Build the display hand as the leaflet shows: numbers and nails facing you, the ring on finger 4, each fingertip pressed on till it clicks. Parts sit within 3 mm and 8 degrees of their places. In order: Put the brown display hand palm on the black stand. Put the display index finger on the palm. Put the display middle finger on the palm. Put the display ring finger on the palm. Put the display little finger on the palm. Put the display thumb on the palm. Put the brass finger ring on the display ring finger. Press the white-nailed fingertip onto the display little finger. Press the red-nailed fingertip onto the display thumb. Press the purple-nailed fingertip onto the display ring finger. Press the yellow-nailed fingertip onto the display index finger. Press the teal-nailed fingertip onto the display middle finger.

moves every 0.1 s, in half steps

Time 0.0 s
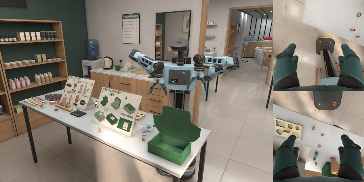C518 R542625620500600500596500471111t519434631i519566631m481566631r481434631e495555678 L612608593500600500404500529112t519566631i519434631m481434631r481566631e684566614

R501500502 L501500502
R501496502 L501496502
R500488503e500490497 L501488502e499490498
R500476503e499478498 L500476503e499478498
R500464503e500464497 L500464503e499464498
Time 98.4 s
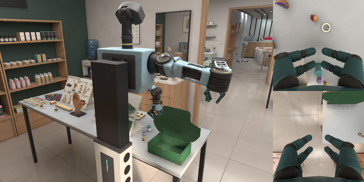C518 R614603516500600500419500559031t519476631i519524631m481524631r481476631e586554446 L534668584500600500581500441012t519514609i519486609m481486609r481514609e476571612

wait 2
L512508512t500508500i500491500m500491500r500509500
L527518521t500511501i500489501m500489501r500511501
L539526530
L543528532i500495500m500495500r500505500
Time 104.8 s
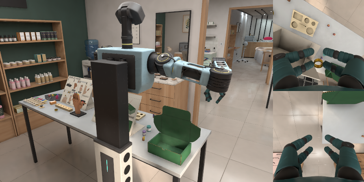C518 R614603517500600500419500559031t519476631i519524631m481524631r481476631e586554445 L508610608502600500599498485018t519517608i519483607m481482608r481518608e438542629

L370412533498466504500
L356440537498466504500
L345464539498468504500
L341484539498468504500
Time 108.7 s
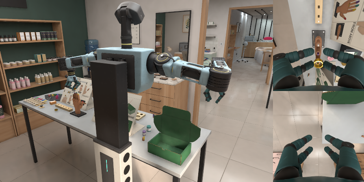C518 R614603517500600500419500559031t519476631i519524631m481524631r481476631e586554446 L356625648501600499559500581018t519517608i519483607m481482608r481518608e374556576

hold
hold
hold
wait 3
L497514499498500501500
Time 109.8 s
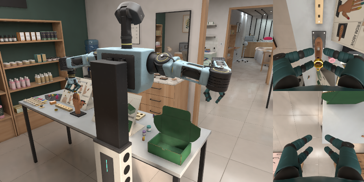C518 R614603517500600500419500559031t519476631i519524631m481524631r481476631e586554446 L356631648500600498560502580018t519517608i519483607m481482608r481518608e374556578

L499522498
L501518497500500500500
L501516497
L500512500
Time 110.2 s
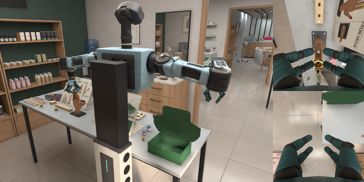C518 R614603517500600500419500559031t519476631i519524631m481524631r481476631e586554446 L356635648500600498560502580018t519517608i519483607m481482608r481518608e375557579

hold
hold
L501498497
hold
hold
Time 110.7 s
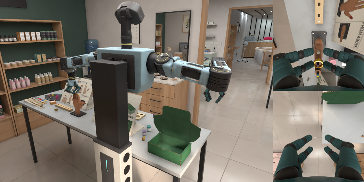C518 R614603517500600500419500559031t519476631i519524631m481524631r481476631e586554446 L356635648500600498560502580018t519517608i519483607m481482608r481518608e375557579

hold
hold
L499512498e502510503
L499526498
L499534498500498500500
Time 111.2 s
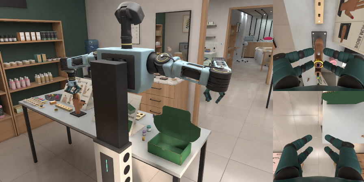C518 R614603517500600500419500559031t519476631i519524631m481524631r481476631e586554446 L356637648500600498560502580018t519517608i519483607m481482608r481518608e375558580

L500536500
L502536499
L501536497
L501528497
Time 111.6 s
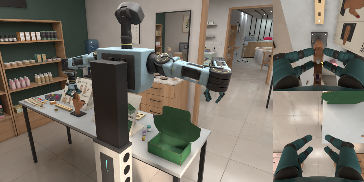C518 R614603517500600500419500559031t519476631i519524631m481524631r481476631e586554446 L356644648500600497559502581018t519517608i519483607m481482608r481518608e376559582

L499520498
L499512498
hold
hold
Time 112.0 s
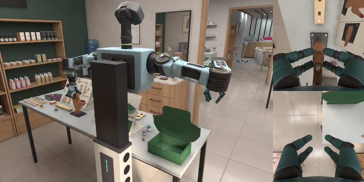C518 R614603517500600500419500559031t519476631i519524631m481524631r481476631e586554446 L356647648500600497559502581018t519517608i519483607m481482608r481518608e377560583

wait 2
Lt500502501i500499501m500501500r500499500
Lt500505502i500495502m500497501r500504501
Lt500508502i500492503m500493502r500507502
Li500492503m500493502r500507502
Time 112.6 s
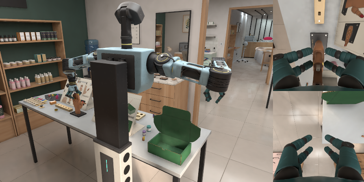C518 R614603517500600500419500559031t519476631i519524631m481524631r481476631e586554446 L356647648500600498559502581029t519523610i519478609m481478610r481523609e377560583

Lt500504501m500495501
hold
Li500499500
hold
L502494499
L502490499
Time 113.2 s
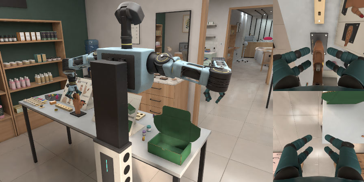C518 R614603517500600500419500559031t519476631i519524631m481524631r481476631e586554446 L356647648500600498559502581035t519526610i519474610m481474610r481526610e377560583

L501482497
L499474498
L499466498
L500460500e495496484
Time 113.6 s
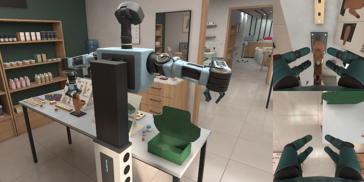C518 R614603517500600500419500559031t519476631i519524631m481524631r481476631e586554446 L356643648500600498559502581035t519526610i519474610m481474610r481526610e376558582

L499446498
L502430499
L501416497
L501408497e492484479
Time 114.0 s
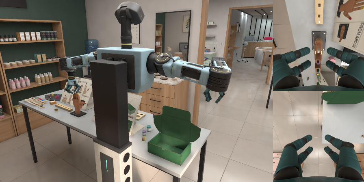C518 R613603517500600500419500559031t519476631i519524631m481524631r481476631e586554446 L356632648500600498559502581035t519526610i519474610m481474610r481526610e374556578

L501418497
L499436498
L499462498
hold
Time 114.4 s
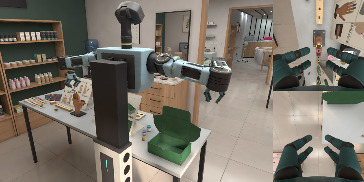C518 R614603517500600500419500559031t519476631i519524631m481524631r481476631e586554446 L356620648500600498559502581035t519526610i519474610m481474610r481526610e373554576

hold
hold
hold
Lt500501501i500499501m500499501r500501501
Lt500508510i500492510m500492510r500508510
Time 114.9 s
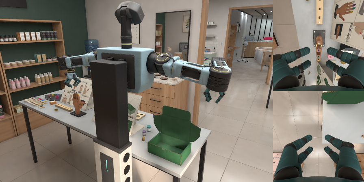C518 R614603517500600500419500559031t519476631i519524631m481524631r481476631e586554446 L356619648500600498559502581037t519527611i519474611m481474611r481527611e373554576

Lt500521518i500478519m500478519r500522519
Lt500533518i500471519m500471519r500529519
Lt500530510i500469511m500470511r500530511
Li500482504m500482504r500518504
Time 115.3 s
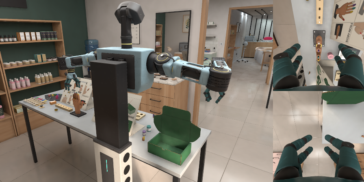C518 R614603517500600500419500559031t519476631i519524631m481524631r481476631e586554446 L356619648500600498559502581105t519562631i519441631m481442631r481558632e373554576

Lt500507500i500488500m500488500r500512500
hold
hold
L524498501500506500500t500490500i500510500m500511500r500490500
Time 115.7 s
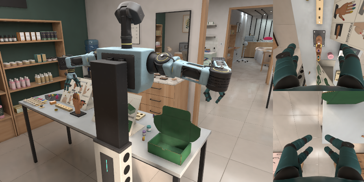C518 R614603517500600500419500559031t519476631i519524631m481524631r481476631e586554446 L356619648500600498559502581112t519566631i519434631m481434631r481566631e373554576

L552500508500512500500t500488500i500512500m500513500r500488500
L589502516500522500500t500489500i500511500m500511500r500489500
L616508520502530499500t500490499i500511499m500511499r500490499e503504512
L635520525502538499500t500489500i500511500m500511500r500489500e506506522
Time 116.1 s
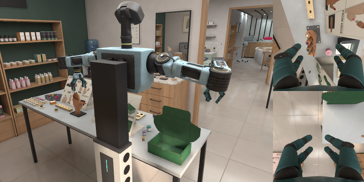C518 R613603517500600500419500559031t519476631i519524631m481524631r481476631e586554446 L371620651499600498570502572084t519550631i519449631m481450631r481551631e374554577

L642534525501542497500t500489500i500511500m500512500r500489500
L645546526501542497500t500488500i500512500m500512500r500489500
L645552526501542497500t500489500i500511500m500512500r500489500
L645554526501542497500t500488500i500511500m500512500r500489500
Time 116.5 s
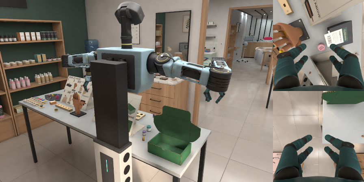C518 R614603517500600500419500559031t519476631i519524631m481524631r481476631e586554446 L396628656499600498585502552057t519535631i519463631m481464631r481538631e376553585

L643554527501542497500t500488500i500512500m500512500r500489500
L642556525502542499500t500495500i500512500m500510500r500488500
L642556525502542499500t500495500i500505500m500505500r500495500
L644556524502542496500i500505500m500504500r500494500
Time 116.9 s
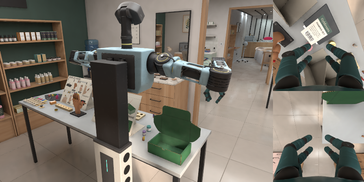C518 R614603517500600500419500559031t519476631i519524631m481524631r481476631e586554446 L421638661498600498596502529037t519526631i519473631m481474631r481528632e385549602

Re498500501 L644556524502542496500t500493498i500509498m500509498r500492498e592496596
L644556524502540496500t500499499i500502499m500502499r500498499
L646558523501540497500m500499500r500499500
L647558525502542496500t500502501i500498501m500497501
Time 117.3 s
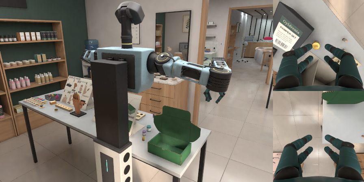C518 R614603517500600500419500559031t519476631i519524631m481524631r481476631e586554446 L446648666499600498600501505031t519524630i519476630m481477631r481524631e402549618

L645556526502542496500
L642554525503542498500
L634554523503538498500
L608556519503532498500
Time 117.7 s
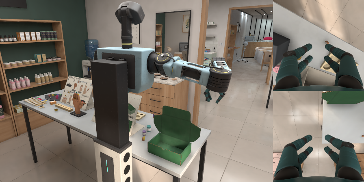C518 R614603517500600500419500559031t519476631i519524631m481524631r481476631e586554446 L470658671499600499598500481032t519524631i519476631m481476631r481524631e424556626

L576558512503522498500
L541552505
L517542501
L503530501502502499500
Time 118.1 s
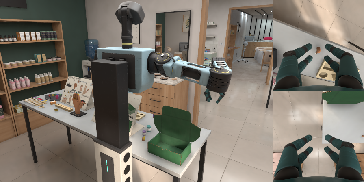C518 R614603517500600500419500559031t519476631i519524631m481524631r481476631e586554445 L477667672500600499597500474032t519524631i519476631m481476631r481524631e437565626

L498518501
L498510501
L498506501
hold
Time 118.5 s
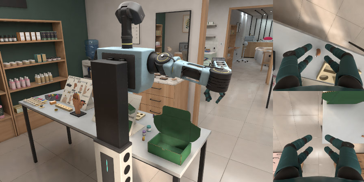C518 R614603517500600500419500559031t519476631i519524631m481524631r481476631e586554445 L477669672500600499596500473032t519524631i519476631m481476631r481524631e439567625

hold
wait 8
L496498498
hold
hold
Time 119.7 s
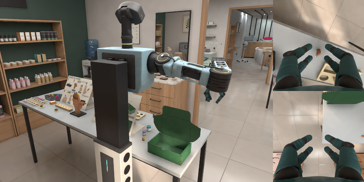C518 R614603517500600500419500559031t519476631i519524631m481524631r481476631e586554445 L477669672500600500596500473032t519524631i519476631m481476631r481524631e439567625

hold
L496508498
L494516499502498499500
L494522499
L496520498
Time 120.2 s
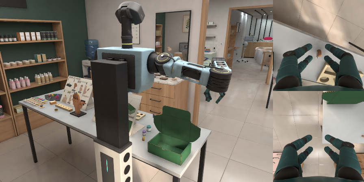C518 R614603517500600500419500559031t519476631i519524631m481524631r481476631e586554445 L476671672500600500597500474032t519524631i519476631m481476631r481524631e439569625

L496518498
L497516499
hold
L499504498
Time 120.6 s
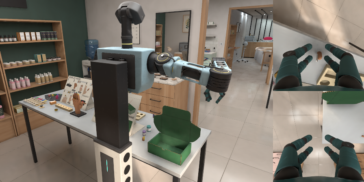C518 R614603517500600500419500559031t519476631i519524631m481524631r481476631e586554445 L476675672500600500597500474032t519524631i519476631m481476631r481524631e441571624

hold
hold
Lm500509501r500491501
hold
Lm500510501r500490501
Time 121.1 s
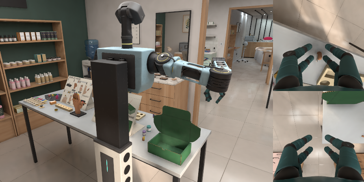C518 R614603517500600500419500559031t519476631i519524631m481524631r481476631e586554445 L476675672500600500597500474032t519524631i519476631m481481632r481518632e441571624

Lm500511499r500490499
hold
Lm500514497r500487497
Lm500513496
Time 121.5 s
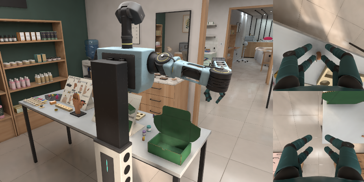C518 R614603517500600500419500559031t519476631i519524631m481524631r481476631e586554445 L476674672500600500597500474032t519524631i519476631m481486633r481514633e441571624

Lm500513496r500487496
hold
hold
L499492498
L499480498
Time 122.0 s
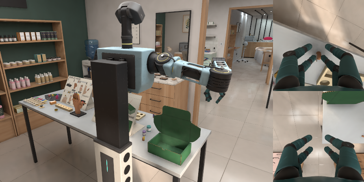C518 R614603517500600500419500559031t519476631i519524631m481524631r481476631e586554446 L476674672500600500597500474032t519524631i519476631m481486633r481514633e441571624

L497468499
L497458499
L496448498
L499442498e479454515
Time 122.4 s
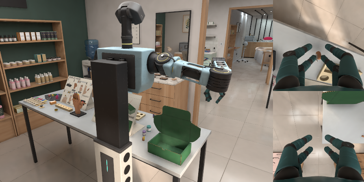C518 R614603517500600500419500559031t519476631i519524631m481524631r481476631e586554445 L476668672500600501597500474032t519524631i519476631m481487633r481514633e437565626

L499450498e483462510
L499466498
L499482498
L499492498
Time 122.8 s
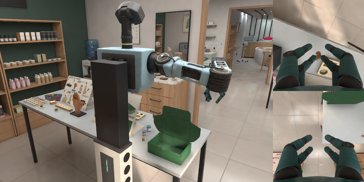C518 R614603517500600500419500559031t519476631i519524631m481524631r481476631e586554446 L476661672500600501597500474032t519524631i519476631m481487633r481514633e434560627

hold
hold
hold
L475492494500494500500
L450482491500486500500
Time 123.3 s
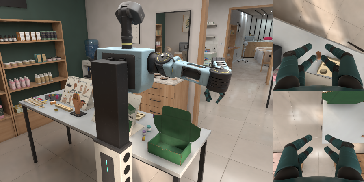C518 R614603517500600500419500559031t519476631i519524631m481524631r481476631e586554445 L476661672500600500597500475032t519524631i519476631m481487633r481514633e433560627

L413468485499476498500
L385458481498470497500
L363452476500464496500
L355448474500462496500
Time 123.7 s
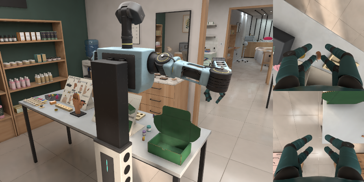C518 R614603517500600500419500559031t519476631i519524631m481524631r481476631e586554445 L458654669502600501600498491032t519524631i519476631m481487633r481514633e415553624

L351446474498460497500
L351446474498460497500
L351446474498458497500
L351446474498458497500
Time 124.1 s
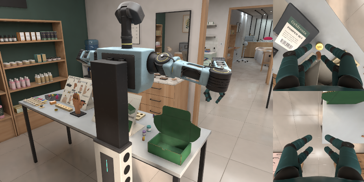C518 R614603517500600500419500559031t519476631i519524631m481524631r481476631e586554446 L433645665504600502599496515032t519524631i519476631m481487633r481514633e394548611

L349446473498460497500
L349446473498460497500e429500403
L349446473498460497500
L349448473498460497500
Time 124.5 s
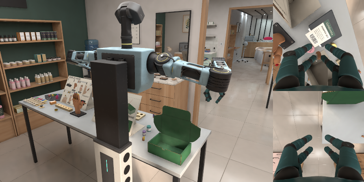C518 R614603517500600500419500559031t519476631i519524631m481524631r481476631e586554446 L407636661507600503592493538032t519524631i519476631m481487633r481514633e380548594

L351448474498460497500
L349446475498460497500
L349446475498458497500e480504444
L348446474498460497500e486504457
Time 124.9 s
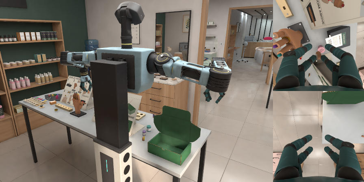C518 R614603517500600500419500559031t519476631i519524631m481524631r481476631e586554446 L381626657509600504580491559032t519524631i519476631m481487633r481514633e374548582

L352448473499460498500e490504469
L360450475499462498500e495500484
L383464478499468498500
L410482483499476498500
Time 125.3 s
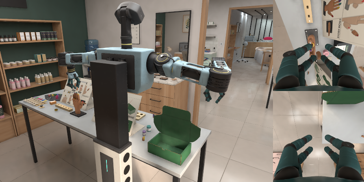C518 R613603517500600500419500559031t519476631i519524631m481524631r481476631e586554446 L358618652510599505564489576032t519524631i519476631m481487633r481514633e373548578

L444506490498484501500
L472522496
L492524498
L497518499501500502500
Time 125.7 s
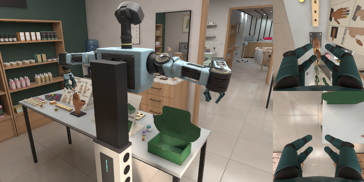C518 R613603517500600500419500559031t519476631i519524631m481524631r481476631e586554446 L350620651510599505559490580032t519524631i519476631m481487633r481514633e374549580

L501510497
L501506497
hold
hold
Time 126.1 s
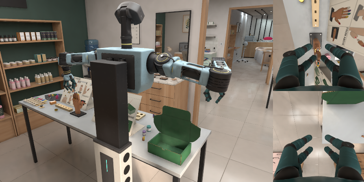C518 R613603517500600500419500559031t519476631i519524631m481524631r481476631e586554446 L350622651510599505559490580032t519524631i519476631m481487633r481514633e374549580

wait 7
L502498499
hold
hold
hold
L500510500502502499500
L500522500504502500500
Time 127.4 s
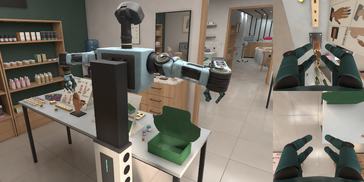C518 R614603517500600500419500559031t519476631i519524631m481524631r481476631e586554446 L351623651510599506559490580032t519524631i519476631m481487633r481514633e374549580

L500524500504502500500
L500520500
L502514499
L502512499
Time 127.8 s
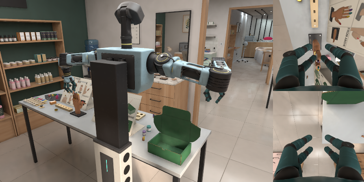C518 R613603517500600500419500559031t519476631i519524631m481524631r481476631e586554446 L351627652510599507560488579032t519524631i519476631m481487633r481514633e374550580

L502508499
L501506497
hold
L499504498
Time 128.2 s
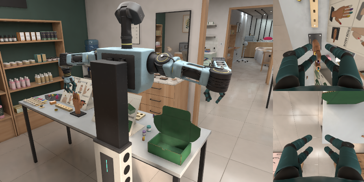C518 R614603516500600500419500559031t519476631i519524631m481524631r481476631e586554446 L351628651510599507560488579032t519524631i519476631m481487633r481514633e374550581

hold
hold
L499506498
L499510498
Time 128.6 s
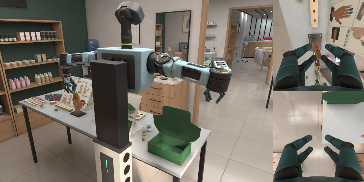C518 R614603516500600500419500559031t519476631i519524631m481524631r481476631e586554446 L351628651510599507560488579032t519524631i519476631m481487633r481514633e374550581

L499514498
L497516499
L497518499500500500500
L497518499
